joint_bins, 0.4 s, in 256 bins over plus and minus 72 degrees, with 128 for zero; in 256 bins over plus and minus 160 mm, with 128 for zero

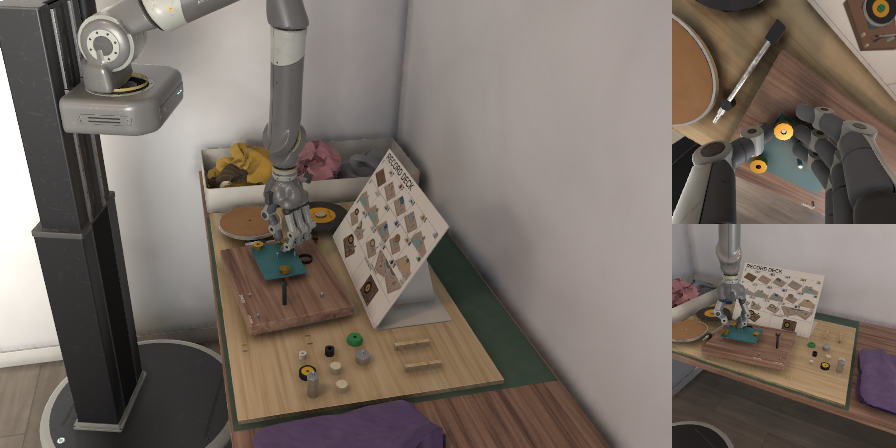R joints 0 58 4 125 48 -5 -7, 429 28 97, 0 0 -100, 80 -60 0, 27, tips 0 -26 175, 30 24 178, 0 24 178, -30 24 178. Torso joints 970. Base. Camera 602 -1379 959, -3 87 -50, 100 5 3

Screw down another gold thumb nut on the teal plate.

122 128 123 128 83 131 86 46 128 128 128 128 128 128 128 128 128 128 128 128 128 128 128 128
